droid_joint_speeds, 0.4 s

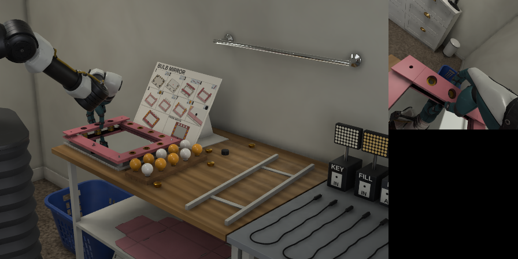R joints 20 45 64 64 -60 -40, 482 -542 58, 0 0 -100, 96 27 0, 43, tips 14 18 124, 23 76 125, 6 76 125, -10 43 56, -22 42 51. Torso joints 399. Base. Camera -1560 78 779, 83 -44 -34, -47 -88 -1

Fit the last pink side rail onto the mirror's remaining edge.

[0.00, -0.02, -0.03, -0.01, 0.01, -0.02, 0.70, -0.004, -0.001, 0.000, 0.000, 0.000, 0.000, 0.000, 0.000, 0.000, 0.000, 0.000, 0.000, 0.000, 0.000, 0.000, 0.000, 0.000, 0.000, 0.000]
